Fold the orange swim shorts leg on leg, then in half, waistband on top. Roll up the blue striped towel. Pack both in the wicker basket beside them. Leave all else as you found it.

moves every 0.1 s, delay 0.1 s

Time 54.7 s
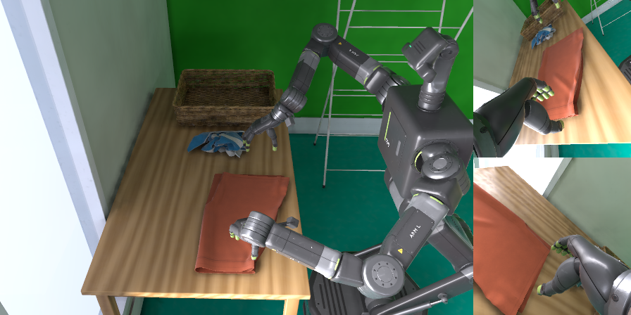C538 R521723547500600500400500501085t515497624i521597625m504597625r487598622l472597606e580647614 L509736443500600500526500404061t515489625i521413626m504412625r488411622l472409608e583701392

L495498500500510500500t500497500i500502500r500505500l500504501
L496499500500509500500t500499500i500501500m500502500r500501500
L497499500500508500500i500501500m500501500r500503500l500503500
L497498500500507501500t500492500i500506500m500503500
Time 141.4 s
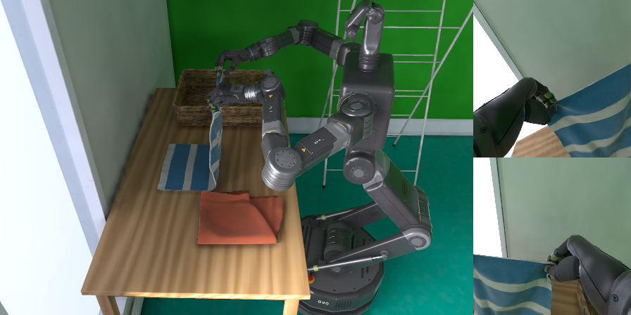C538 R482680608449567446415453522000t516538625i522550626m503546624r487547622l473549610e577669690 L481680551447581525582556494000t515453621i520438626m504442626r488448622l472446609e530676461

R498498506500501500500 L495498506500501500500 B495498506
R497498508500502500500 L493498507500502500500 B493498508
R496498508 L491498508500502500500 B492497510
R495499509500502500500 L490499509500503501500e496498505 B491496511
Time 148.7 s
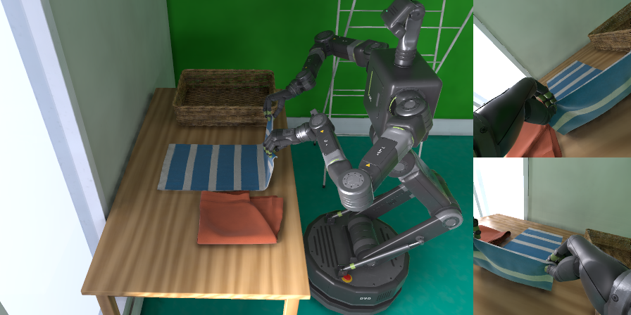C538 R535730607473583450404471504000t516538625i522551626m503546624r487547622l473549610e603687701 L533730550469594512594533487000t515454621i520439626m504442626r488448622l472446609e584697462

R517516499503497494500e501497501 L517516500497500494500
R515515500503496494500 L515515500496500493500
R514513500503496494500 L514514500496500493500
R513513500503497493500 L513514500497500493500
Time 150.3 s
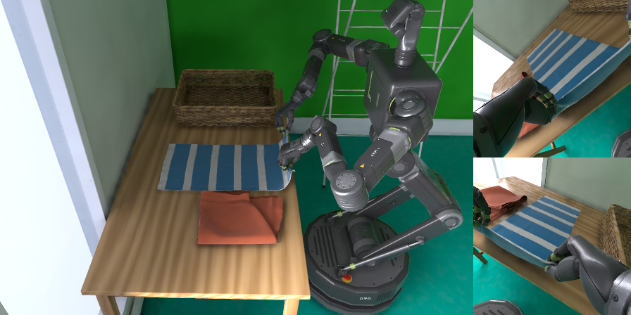C538 R550747607505591460401500488000t516539625i522551626m503546624r487547622l473549610e601685701 L549747550500600500599500484000t515454621i520439626m504442625r488448622l472446609e582702467

hold
hold
R500500499 L500500499
Lm501510495
L500500499
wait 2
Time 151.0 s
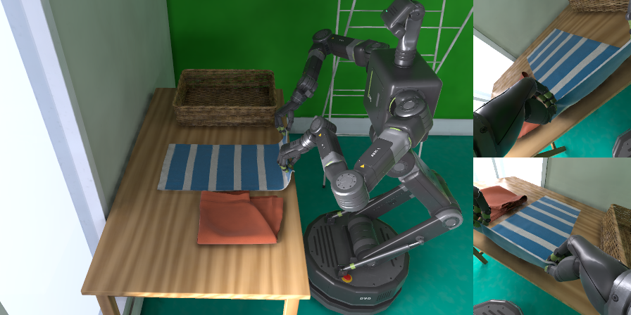C538 R550747606505591460401500488000t516539625i522551626m503546624r487547622l473549610e601685701 L549747550500600500599500484000t515454621i520439626m504442626r488448622l472446609e582702467

R498500500501499497500 L498500500499500497500
R495500500502498494500 L495500500499499494500
R492500500504497492500 L491500501499499491500e491493506
R491501499504496491500 L490501500499499489500e490492507
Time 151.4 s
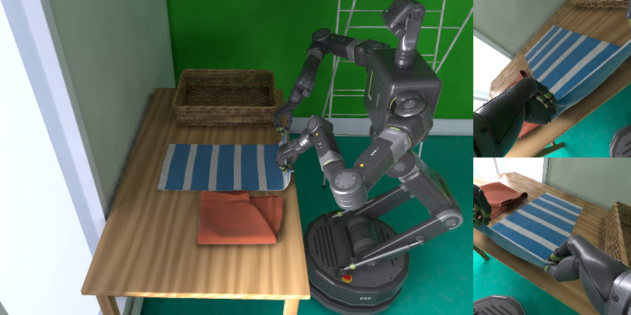C538 R549747607511592462401506486000t515539625i522551626m503546624r487547622l473549610e599684700 L548747550506600499599494485000t515454621i520439626m504442626r488448622l472446609e581701467

R489502499505496489500e480486488 L489502500498499488500e490494509
R488502499505496488500e478485486 L489503500498498487500e490496511
R487503499506496487500 L488504500498498486500
R487505500506496485500 L487505500498499485500
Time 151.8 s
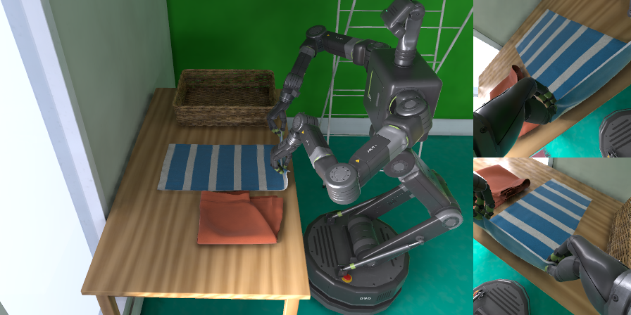C538 R545749607527591469404522482000t515539625i522551626m503546624r487547622l473549610e591678695 L544749550524597497596476488000t515454621i520439626m504442626r488448622l472446609e577699471

R487505499506497485500 L486506500498499484500
R487506499506497485500 L486507500498499483500
R487507499505496485500 L486508500498499484500
R487509499505496485500 L487509500498498485500
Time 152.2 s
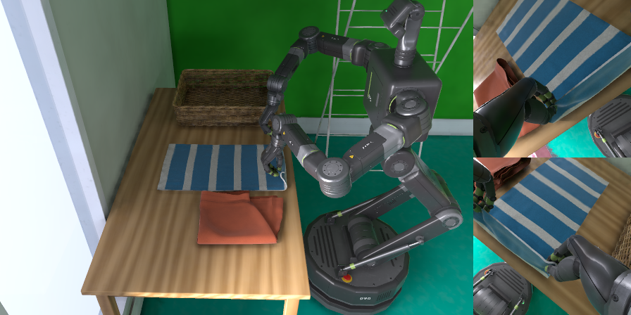C538 R540751607548585478413544480000t515539625i522551626m503546624r487547622l473549610e582676687 L539752550546588494588453490000t515455622i520439626m504442625r488448622l472446609e572698477

R488510498505497485500 L488510500499498485500
R489510498505498487500 L489510500499499486500
R490510499504498488500 L490510500499499488500t504477488
R491509500504498489500 L491509500499499489500
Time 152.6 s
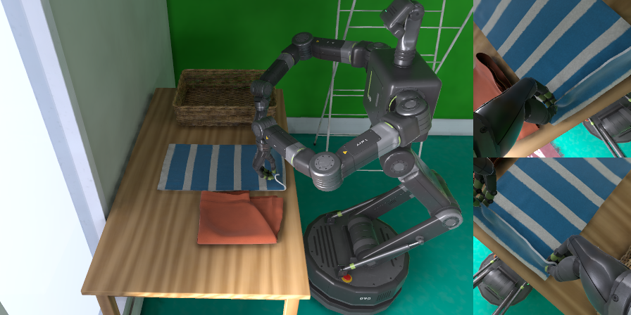C538 R535756607566574486425563480000t515539625i522551626m503546624r487547622l473549610e573679676 L534756550564576494576435493000t515455622i520439626m505442625r488448622l472446609e568699486

R493508500503499491500 L493508500499500491500
R495507499502499493500 L495507500499500493500
R497503499501499496500 L497504500499500496500
R499500499
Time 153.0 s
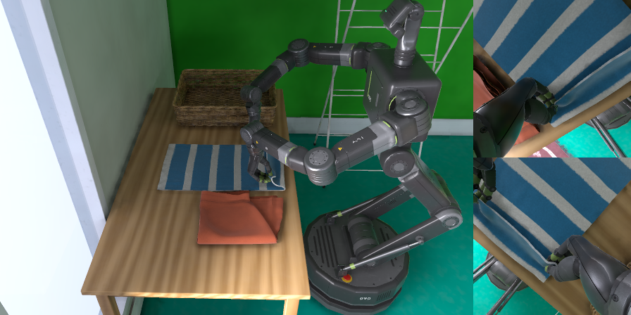C538 R532759607574566489433572481000t515539625i522551626m503546624r487547622l473549610e568683668 L531759550573568493568427494000t515455622i520439626m505442625r488448622l472446609e566700493

hold
hold
L501499499
R501499500
L501499499
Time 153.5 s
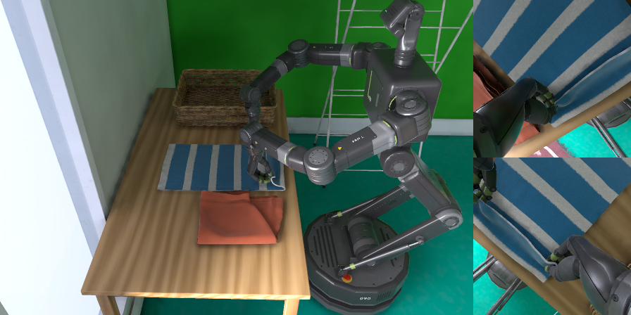C538 R532759607575565490434573481000t515539625i522551626m503546624r487547622l473549610e568684666 L531759550574567493567426494000t515455622i520439626m505442625r488448622l472446609e565700494

hold
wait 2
R503499500 L504499500
R506499500e500497501 L507499500
R509500500 L509499499
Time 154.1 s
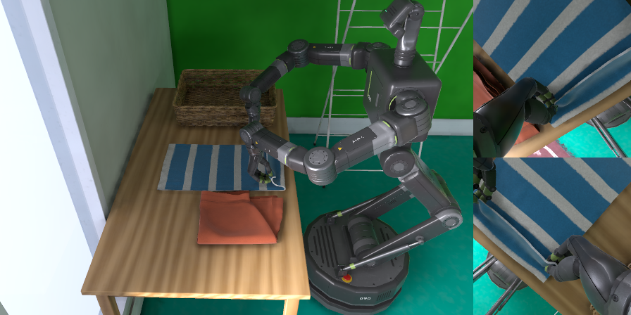C538 R533759607575565490434573481000t515539625i522551626m503546624r487547622l473549610e568683667 L532759550574567493567426494000t515455622i520439626m505442625r488448622l472446609e566701494

R510500500 L510499499
R510500500 L510499500
R510500500 L509498500
R509500500 L509499500
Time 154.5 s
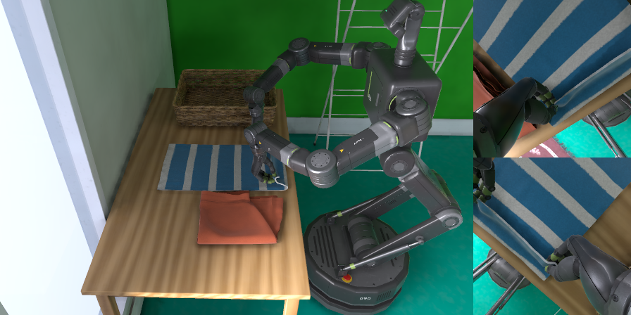C538 R536759607575566490434572481000t515539625i522551626m503546624r487547622l473549610e569683669 L535759550574567493567426494000t515455622i520439626m505442625r488448622l472446609e567701491

R507500500 L507499500
R504499499 L505499500
Lm500510496
hold
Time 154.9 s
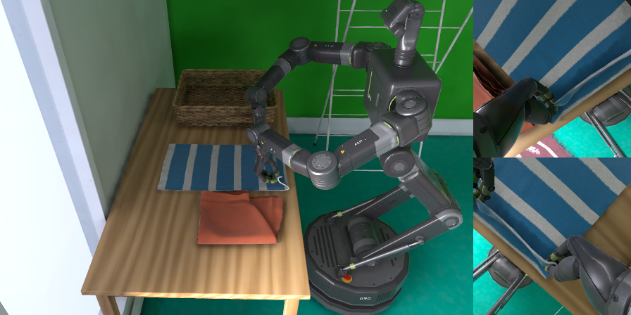C538 R538760607575566490434573481000t515539625i522551626m503546624r487547622l473549610e570682670 L538759550574567493567426494000t515455622i520439626m505442625r488448622l472446609e568702490

R501499500
Li500520493r500501500
Rt503531485i497481491m502495497r500501500l500501500 Lt504479490i500518494m501509496r500500499
R501498500t502519492i498492496m502500499r500505500l499505500 Lt502490496i501513496m500505497r500498500l500498500
R500498500501500500500t500504498i499501499m501507501r500507500l499507500 L500498500t501505501i501504499m500499499r500493500l500494500
Rt500495500i499509500m500512501r500511500l500509500 L499498500t500510502i501501499m500498499r500493500l501494500
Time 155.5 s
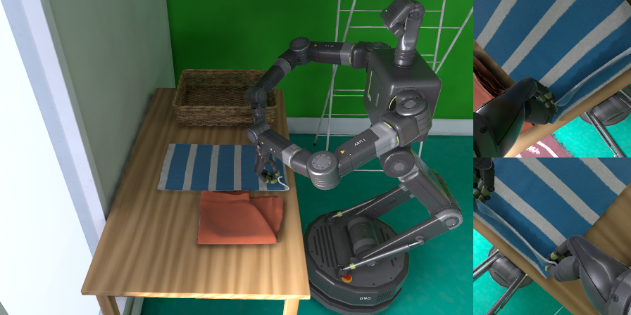C538 R538760607575565490434573481000t515540624i522552626m504547624r487548622l473550610e570682670 L538759550574567493567426494000t515456622i520440626m504443626r488448621l472445609e568702490

R500498500501500501500t499496501i499503499m500510502r500507500l500505500 L499498499501500501500t499513502i500499499m500495500r500492500l501494500
R500497500501501502500t499491500i499506498m500512501r500508500l500506500 L499498499t500511501i500497499l500495500
R499497500501501502500t500495500i500503499m500505500r500504500l500505500 L499498499500499502500i500496500m500495500r500495500l500495500
R499498500501500502500t500495500i500505500m500504500r500505500l500507500 L499498500500499502500t500502500m500498500
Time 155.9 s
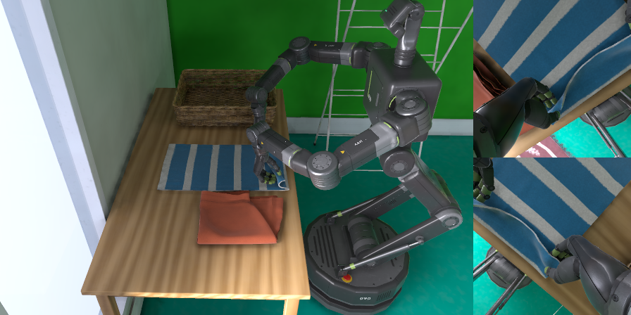C538 R538759607574567490433572482012t515534624i520560625m504561625r487560622l472560610e570682670 L537759550573568494568427494016t515470624i521439625m504438625r488438622l473437609e568702490

R499498499501500502500t500497500m500502500r500504500l500505500 L498498500500500502500t500502500i500496500m500497500r500497500l500496500
R499497499502501502500t500496500i500504500m500503500r500504500l500505500 L498498500500500502500t500501500
R498497499502501503500t500496500i500504500m500504500r500504500l500504500 L498497500500500503500t500502500i500497500m500497500r500497500l500497500
R498497500501500503500 L498497500501500503500
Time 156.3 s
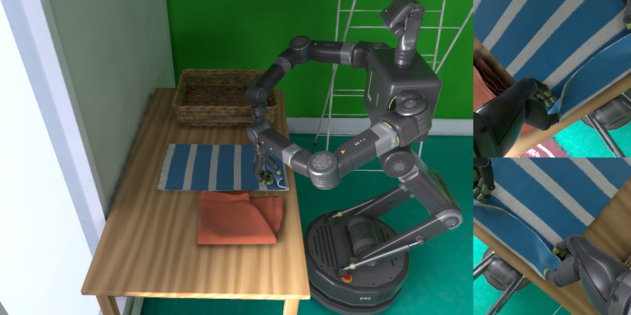C538 R537759607572569491431570484020t515529624i521564625m504565625r487565622l473567610e569681670 L536758550571570494570429494022t515472624i521435625m504435625r488435621l473432610e568701489

R497497499501501504500t500497500i500503500m500503500r500503500l500503500 L497497499501499504500t500503500i500497500m500497500r500497500l500497500e498495497
R496497499502502505500 L496498499500499504500
R496497498502502505500t500497500i500503500m500502500r500503500l500503500 L495497499500499505500t500503500i500497500m500497500r500497500l500497500
R495497498502501506500 L495497499501499506500
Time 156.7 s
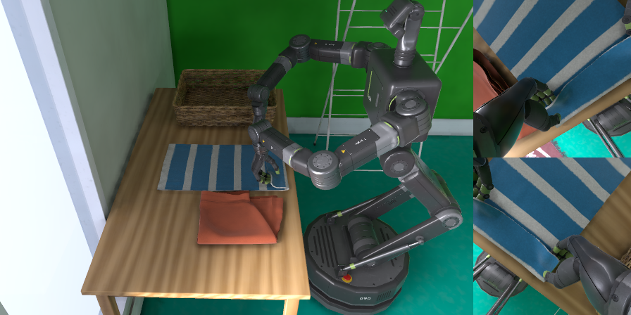C538 R535758606567573492426566487027t515526624i521568625m504568625r487569622l473570610e569680670 L534758550567574495574433495028t515474624i521432625m504432625r488431621l473429609e567700488

R494497498502502507500t500497500i500502500m500502500r500502500l500503500e498492498 L494497498501499507500t500503500i500498500m500498500r500498500l500498500
R494496497503502508500 L494497498500499508500l500498500
R493496497503502508500t500498500i500502500m500502500r500502500l500502500 L493497499500499508500t500502500i500498500m500498500r500498500l500498500
R493496497503502508500 L493497499501499508500
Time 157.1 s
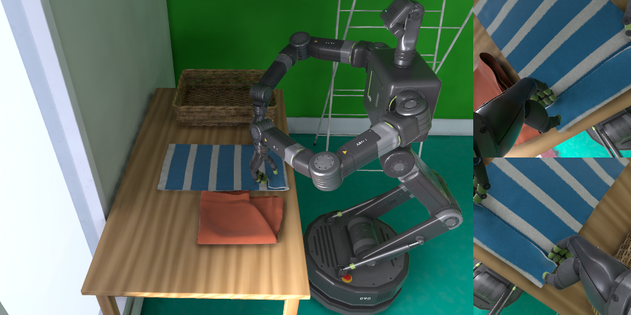C538 R532757606559580493420559491032t515523624i521570625m504570625r487571622l473573610e569676670 L531757550559581496580441495033t515477624i521429625m504430625r487429621l473427610e568699486

R494497498502502506500 L494497499501499507500
R497498499
R500499500500500501500
R501499500
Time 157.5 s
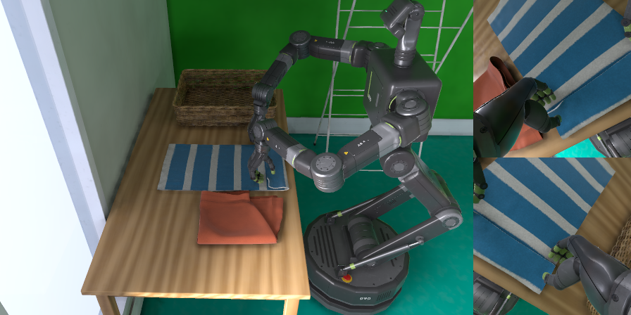C538 R529757605554584494416554494034t515522624i521572625m504571625r487572622l473574610e568675670 L528757549553585498585447495034t515478624i521428625m504428625r487428621l473426610e569699484

hold
hold
hold
R502498500499501503500t500496500i500503500m500503500r500503500l500503500 L502499501501500502500t500504500i500497500m500497500r500497500l500497500
R504497500499501505500t500497500 L504498503502499505500
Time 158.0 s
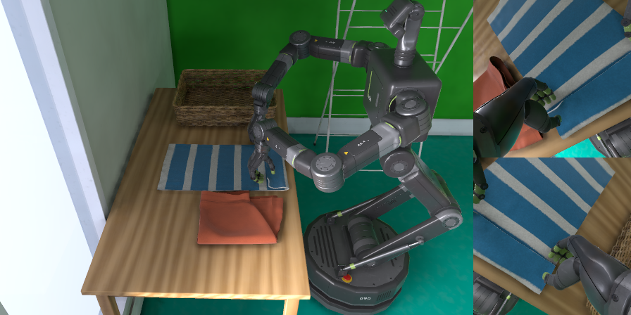C538 R529757605554584494416553494034t515522624i521572625m504571625r487572622l473574610e569675670 L528757549553585498585447495035t515478624i521428625m504428625r487428621l473426610e569699484

R505497500499501506500t500494500i500505500m500506500r500506500l500506500 L505497504503499506500t500506500i500495500m500494500r500495500l500494500
R505497499498501506500t500498500i500502500m500502500r500502500l500502500 L505497504503499506500t500503500i500498500m500498500r500498500l500497500
R505498499498501506500t501494500i500506500m500506500r500506500l500506500 L505498504503500506500t500506500i500494500m500494500r500494500l500494500
R505498499498501506500t501498500i500502500m500502500r500502500l500502500 L505498504503500505500t501502500i500498500m500498500r500497500l500498500
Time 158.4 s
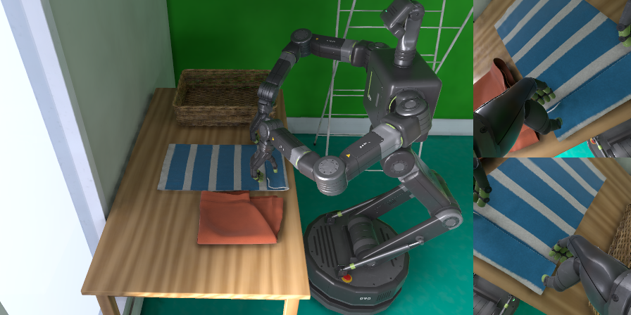C538 R531756605546588491411545494044t514518624i521576625m504577625r487577622l473579610e570674673 L530756551546589502589454494045t514483624i521424625m504423625r487423622l473421610e571700481

R505498500499501506500t500493500i500507500m500507500r500506500l500506500 L505498504503499505500t501506500i500493500m500494500r500493500l500495500
R505498500499501506500t500498500i500502500m500502500r500501500l500501500 L506499504502499505500t500502500i500498500m500498500r500498500l500498500
R505498499499501505500t500493500i500506500m500506500r500506500l500506499 L506499503502499506500t500507500i500493500m500493500r500494500l501496500
R505499499499501505500t500498500i500501500m500501500r500502500l500501500 L505499503502499506500t500502500i500499500m500498500r500499500l500498500
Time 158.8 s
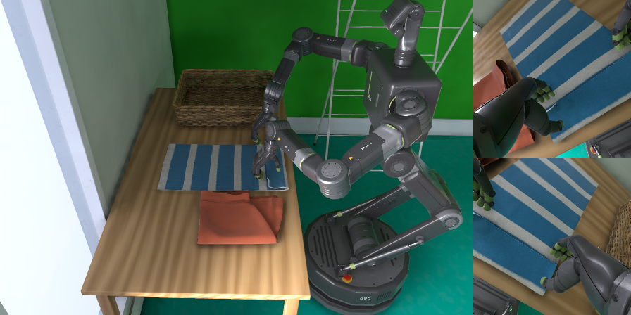C538 R532756604539591489408538495055t515512624i521582625m504582625r487582622l473585610e573674676 L531756553540592505592460494055t515488624i521418625m504418625r487417622l472416610e573701479

R506499500499501506500t500493500i500506500m500507500r500507500l500504500 L505498503502499506500t500507500i500494500m500494500r500494500l500495499
R507499500499501506500t500498500i500502500m500502500r500502500l500501500e503498504 L506499504502499505500t500502500i500499500m500499500r500498500l500498500
R507499500499501506500t500493500i500507500m500507500r500506500l500506498 L507499504502499506500t500507500i500493500m500494500r500493500l500493498
R506499499499501506500t500498500i500502500m500502500r500502500l500503499 L507500503502499506500t500502500i500498500m500498500r500498500l500499500
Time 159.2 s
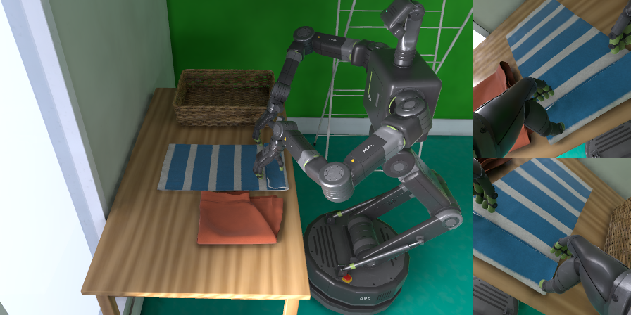C538 R534756604531594487405531496065t515507624i521587625m504587625r487587622l473588609e574674679 L533756554532594508595468494065t515493624i521413625m504413625r487413622l473411609e575702477

R507500499500502506500t500493500i500507500m500507500r500507500l500506498 L507500503502499506500t500507500i500493500m501493500r500494500l500495498
R508500499500502506500t500498500i500502500m500502500r500502500l500502500 L508500503502499506500t500502500i500498500m501498500r500499500l500499500
R508501500499501506500t500493500i500507500m501507500r500507500l500505498 L508501503502499506500t500507500i500494500m500493500r500493500l500494497
R508501500499501506500t500497500i500502500m501502500r500502499l500502499 L508501503502498506500t500502500i500498500m500498500r500497500l499497499
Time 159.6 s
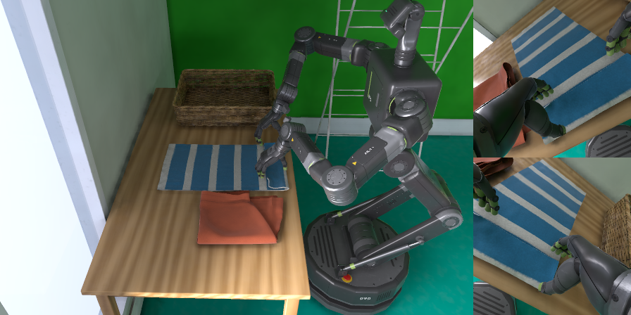C538 R536756604522596486403522498076t515502624i521592625m503593626r487593622l473594607e576675680 L535756556523597511597477495076t515499624i521407625m504408625r487408622l473407608e577704475

R508502500500502506500t500492500i500507500m500507500r500507499l499506497 L508501503502498506500t500507500i500493500m500493500r500493500l499493497
R508502499500502506500t500497500i500503500m500503500r500503500l499502499 L508502503501499506500t500502500i500497500m500498500r500498500l500498499
R507502499500501506500t500493499i500506500m500507500r501507500l499506497 L507502503501499506500t500507500i499496501m500493500r500493500l500495497
R506502499500501505500t500497500i500503500m500503500r501504500l500502499 L506502502501499505500t500502500i499498500m500497500r500497500l500498499
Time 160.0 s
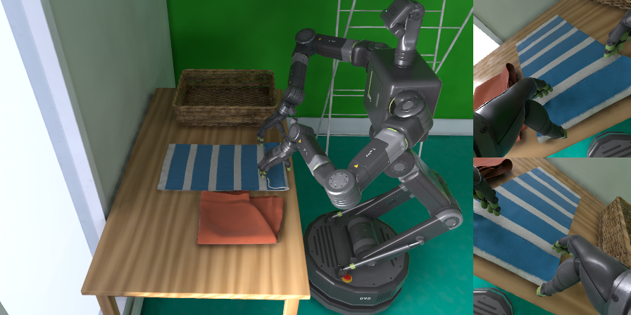C538 R539757604513598485401513500089t515495625i521599625m504599626r487599622l472599605e577678682 L538758558514598514599487496088t515505624i522401625m504402625r487401622l472402605e579706473

R505502500500501505500t500495499i500505499m500506500r500506500l500504498 L505502501501499505500t500506499i500494499m500493500r500494500l500495498e503502498
R504502499499501504500 L504502501500499504500
R503502500500500503500l500502499 L503503501500500503500
R502503500500500503500 L502503500500500503500
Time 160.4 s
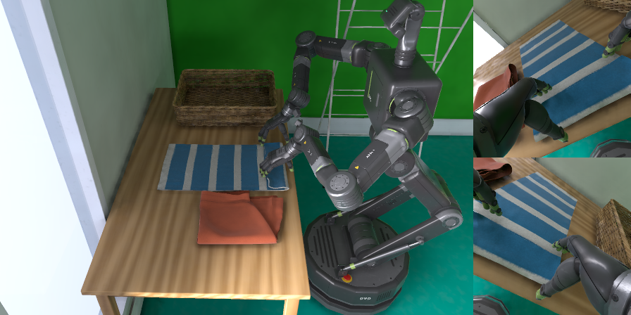C538 R540759603506599484400506501096t515489623i521605625m504605626r487606622l472603603e578680683 L539759558507599515600493498096t515511623i521395624m504395626r487395622l472398603e580708473

R503504500500500503500 L502503499500499503500
R503504500500501503500 L502504500500499503500
R502504500 L502504500500500503500
R502505499500500502500 L502505500500500502500
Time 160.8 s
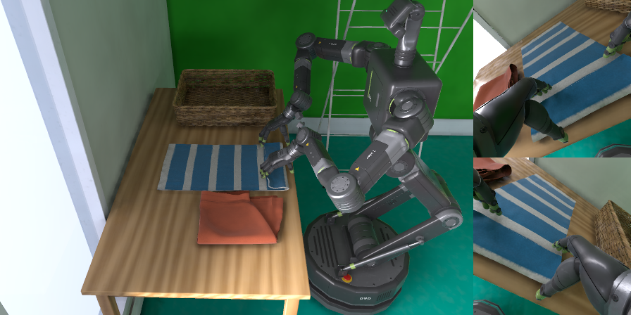C538 R541761604502599484400502502096t515489623i521605625m504605626r487606622l472604603e579683683 L540761558503599515600497498096t515511623i521395624m504394626r487395622l473398604e582709473

R501505500500500502500 L502505499500500502500
R501504500500500502500e499502498 L502505500
R501502500 L501502500
hold
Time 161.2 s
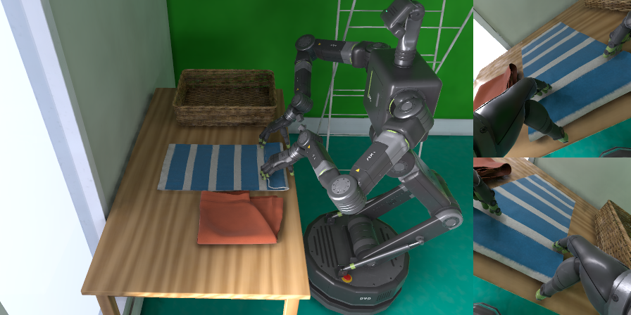C538 R541763604500599484400500502096t515489623i521605625m504605626r487606622l472604603e579685683 L540763558501599515600500498096t515511623i521395624m504394626r487395622l473398604e583711473

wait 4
L500499501
hold
hold
hold
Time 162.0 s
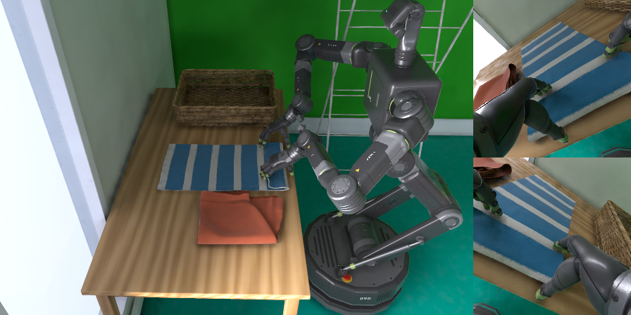C538 R541763603500599484400500502096t515489623i521605625m504605626r487606622l472604603e579685683 L540763558501599515600499498096t515511623i521395624m504394626r487395622l473398604e583711473

R502499500t500501501i500498501m500498500r500498500l500499501 L502499499t500498501i500502501m500502500r500501500l499499500
Rt500503501r500497500l500498501 L503499499500499501500t500497501r500502500l499501500
R503500500t500504501i500497501m500499500r500497500l500498501 L504499500t500493502m500501500r500503500
R503500500t500513503i500493502m500496500r500496500l500498501 Lt500485503i500505501m500502500r500504500l500502501
R504499500500501501500t500502500i500497500l500499500 L503499500t500498500i500503500m500504500l500500501
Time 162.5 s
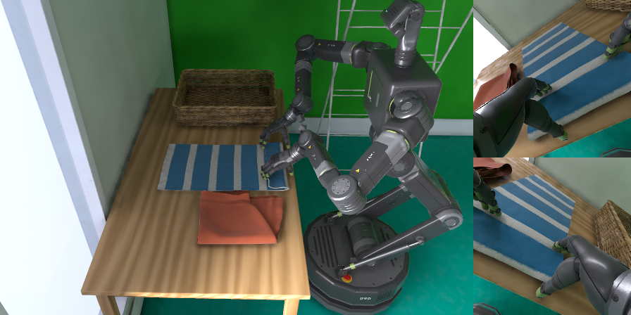C538 R541763603499599484400500502096t515492624i521603625m504604626r487603622l472602604e579685683 L540763558500599515600500499096t515508624i521397625m504396625r487397622l472399604e583712473

R503499500t500506501i500497501m500499500r500496500l500497502 L503499500t500495501i500505501m500502500r500503500l500502502
R503499499t500496499i500502499m500499500r500498500l500502499 L503499499500500501500t500506499i500501500m500501500r500501500l500498499
R503499499t501500500i500500499r500496500l500499501 L503499500t500501499i500502500r500504500l500502501
R503499500t500511501i500494501m500496500l500496502 L504500500t500494500i500504500m500503500r500504500l501504502
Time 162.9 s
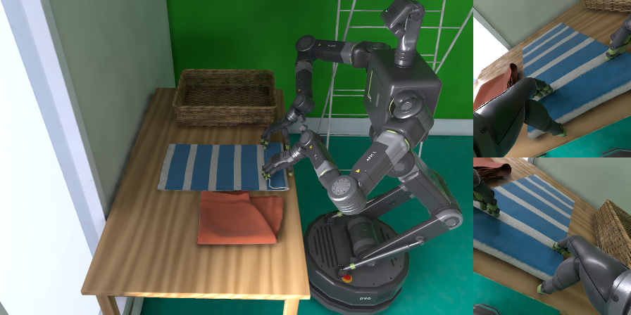C538 R542763604499599484400499502087t515498625i521600626m504601626r487599622l472600605e579685683 L541763558499599515600501499087t515502626i521402626m504399625r487400622l472400605e583712473

R503499500500500501500t500502500i500502499r500497500l500499501 Lt500502499i500500499m500502500r500501500l500501500
R503499500t500500499i500505498m500496500l500497501 L503499500t500500499i500502500m500505500r500502500l500503501
R503500500t500497499i500505498m500496500r500497500l500496502 L503499499500500501500t500500499i500503500m500505500r500503500l500503501
R503500500t500500499i500499498m500496500 L503499499
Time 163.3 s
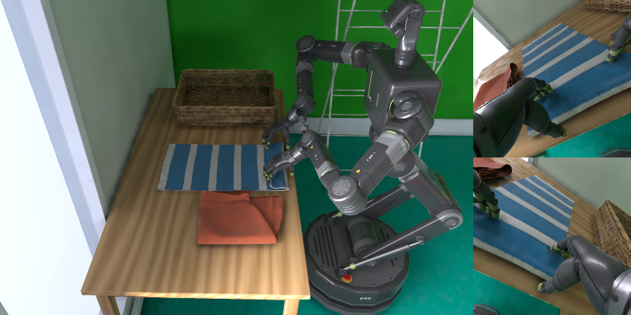C538 R543763603498599484400498502080t515500625i521594627m504597626r487596622l473596607e580686683 L542763558499599515600501499084t515502625i521404625m504403625r487404622l473405607e584712473

R503499500t500504501i500506499m500499500r500499500l500501500 L503499500t500497500i500502500m500501500r500505500l500501501
R503499499t500499500i500508498m500499500r500498500l500499500 L503499500t501486501i500507501m500504500r500505500l499501500
R503499500500500501500t500502500i500502499m500496500r500496500l500498501 L503499500500500501500t500496500i500504500m500505500r500503500l499500500
R503499500t500500499i500492499 L503499500
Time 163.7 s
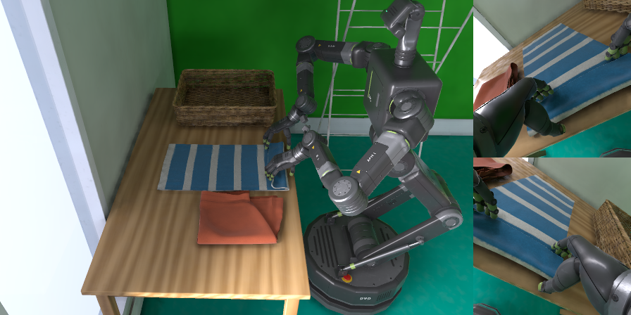C538 R544763603498599484400498502081t515501625i521600626m504594626r487593622l473592608e580686683 L543763558498599515600502499070t515493625i521410626m504407625r487410622l473409608e584713472

R503499500t500501499i500491499m500495499r500496500l500499500 L503499500t500497500i500501500r500504500l500502501
R503500499t500502499i500492499 L503499500t501483499i500507500m500504500l500504501
R503500499t500504500i500496500m500496500r500497500l500497501 L503500500t500498500i500503500m500504500l500503501
R503499500500500501500t500503500i500499500m500499500r500497500 L503500499500500501500t500497500i500503500m500504500r500505500l500505500
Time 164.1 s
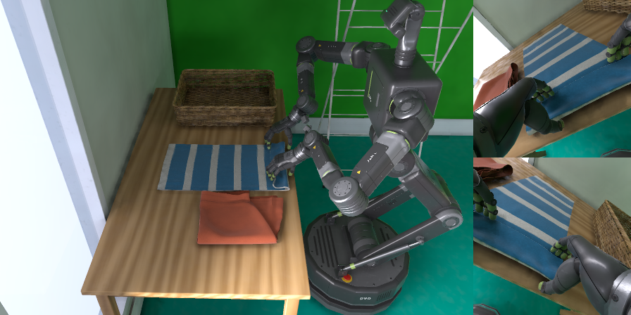C538 R545764603497599484400497502070t515504624i521589625m504589625r488588622l473590609e580687684 L544763558497599515600503499056t516484625i521415626m504412625r487413622l472412609e584713472

R503499500t500510500i500495500m500497500r500494500l500494500 L503499499t499507500m500504500r500502500l500501500
R503499500t500502500i500498500m500498500r500498500l500498500 L503499500
R503499500t500504500i500498500r500496500l500497500 L503499500t500501500r500501500l500501500
R503499500t501513499i500492500m500495500r500496500l499497500 L503499500t500497500r500504500l500505500
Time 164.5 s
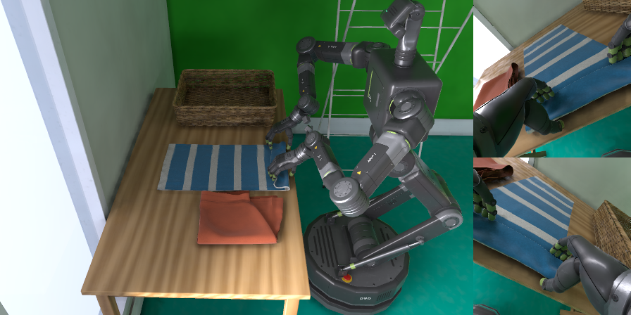C538 R546763603496599484400496502061t515510624i521585625m504586625r488584622l473586609e580687684 L545763558497599515600504499059t515490625i521416626m504416626r487416622l472413609e585713472

R503500500t502526496i500486499m500492499 L503499500500500501500t501489499i500504499m500502499
R503500500500500501500t502533493i500481498m500489499r500496500l500496500 L503500500t500498500i500503500m500504500r500502500l500501500
Rt501522495i500485498m500489499r500492500l500493500 L503500500t500497500i500501500m500502500r500503500l500501500
R502499500t500506499i500492499m500491500r500489500l500490500 Lt500493499i500504500m500504500r500505500l500504500
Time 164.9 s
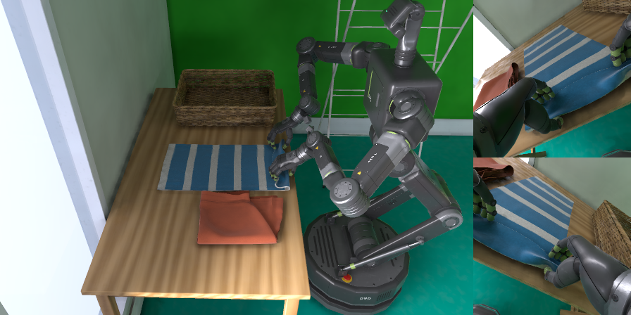C538 R547764603496599484400496502020t517538620i521569624m504576624r488579622l473581609e581688684 L546763558496599515600504499050t515484624i521419626m504419625r487419622l472418610e585714472

Rt499495502i500498500m500493500r500489500l500489500 Lt500493499i500503499
Rt499492503r500491500l500491500 Lt500496500r500504500l500504500
Rt499492503i500501501 Li500502500m500503500r500504500l500504500
Rt499493502i500502501r500497500l500497500 Li500501500
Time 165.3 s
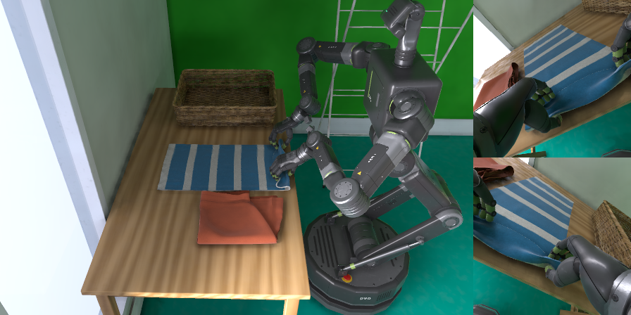C538 R547764603495599484400496502015t516537621i521565624m504568624r488567622l473569610e581688684 L546763558496599515600504499041t516478624i521422625m504421625r487424622l472422609e585714472

Rt499495502m500499501r500498500l500498500 Lr500503500l500503500
Rl500498500 Li500501500m500502500r500502500l500502500
Rt500498501 Lr500502500
Rr500498500l500498500 Ll500501500
Rt500499500r500499500l500499500
Rt500495500i500504501m500503500r500505500l499505500 Lt500502500m500499500r500498500l500498500
Rt500490500i500509501m500508500r500513500l500511500 Lt500505500i500499500m500498500r500495500l500495500
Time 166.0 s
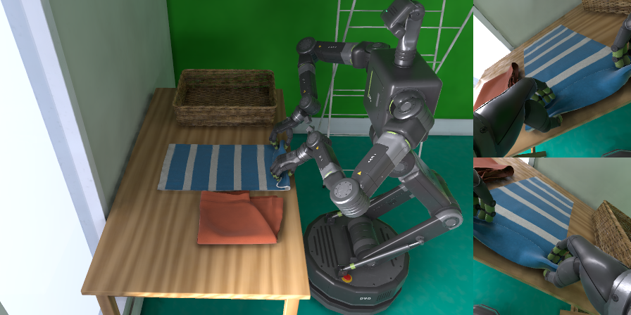C538 R547764603495599484400496502023t515529624i521566625m504567625r488562622l473564609e581688684 L546763558496599515600504499039t515478624i521424625m504425625r488429622l472427609e585714472

Rt500488500i500510500m500510500r500513500l499515500 L501499499t500505500r500493500l500493500
Ri501509500r500510500l500511500 Lm500498500
Ri500504500r500505500 L501499500i500499500
Ri500501500
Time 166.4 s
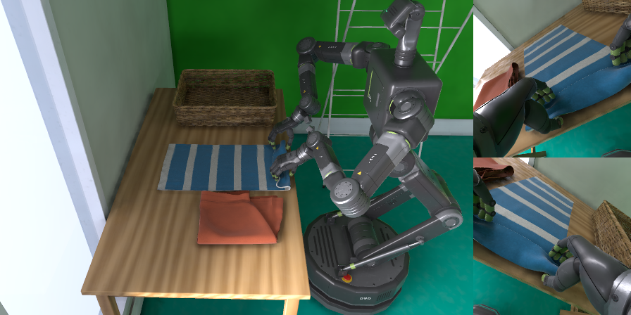C538 R547764604495599484400496502044t515517624i521577625m504576625r488576622l472579610e581688684 L546763558496599515600504499045t515483624i521423625m504423625r487422622l472420610e586714472

L501499500
Rt500503500i500498500m500499500r500498500 Lt500498500i500501500m500501500r500502500
Rt500504500i500499500r500494500l500494500 Lt500496500r500506500l500506500
Rt501511499i500495500m500498500r500495500 Lt500487498i500506500m500503500
Rt500501500i500499500m499500500r500499500l500499500 L501499500t501479496i500511499m500506499
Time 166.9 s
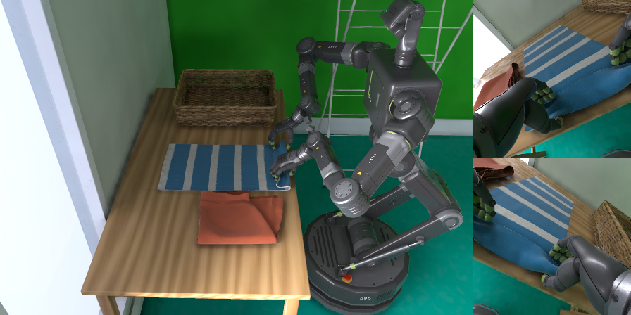C538 R547764603495599484400496502044t515518624i521577625m504577625r488576622l472579610e581688684 L546763558496599515600504499044t515482624i521423625m504423625r487424622l472421610e586714472

Rt500507499i500495499m500497499r500497500l500497500 Lt501482496m500506499r500503500l500503500
Rt500510498i500493499m500495499r500496500l500496500 Lt500492498m500505499r500505500l500505500
Ri500494499 Lt500500501m500503500r500506500l500506500
Rt501513497i500492499m500495500r500497500l500497500 Lt499505501i500499500r500503500l500503500
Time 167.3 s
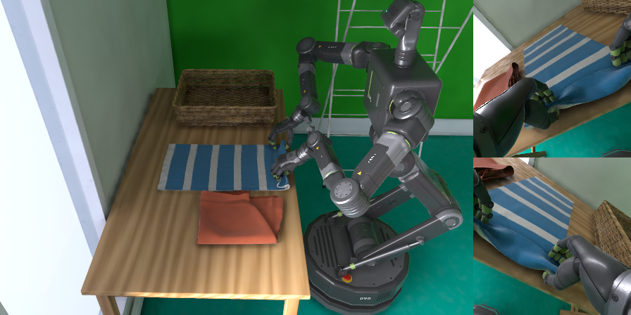C538 R547764603495599484400496502031t515526623i521571625m504574624r488571622l472573610e581688684 L546763558496599515600504499017t516463621i521433624m504429624r487429622l472427610e586714472

Rt500506499i500496500m500496500r500497500l500497500 L501499500t499510503i500497501m500499501r500498500l500498500
Rt500500501i500499500m500498500r500497500l500496500 Lt499513502i500494501m500498501r500495500l500495500
Rt499496502i500500501m500498500r500496500l500496500 Lt500511502m500498501r500495500l500495500
Rt500495502i500501501r500496500l500496500
